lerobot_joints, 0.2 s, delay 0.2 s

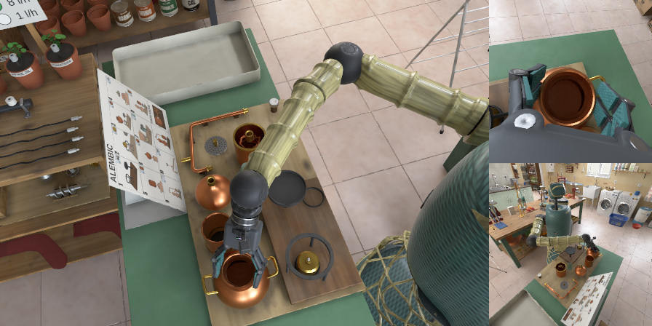R joints 96 -7 94 95 107 55 -16, 449 486 920, -27 55 -79, 90 44 -1, 89. Torso joints 471. Camera 197 649 1903, 39 -36 -85, -75 -66 -6
{"j1.pos": 96.4, "j2.pos": -7.4, "j3.pos": 93.8, "j4.pos": 94.6, "j5.pos": 106.9, "j6.pos": 55.5, "j7.pos": -16.4, "grip.pos": 79, "t1.pos": 471.0}

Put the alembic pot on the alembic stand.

{"j1.pos": 102.7, "j2.pos": -5.6, "j3.pos": 94.2, "j4.pos": 98.9, "j5.pos": 104.0, "j6.pos": 52.9, "j7.pos": -1.7, "grip.pos": 70, "t1.pos": 471.4}
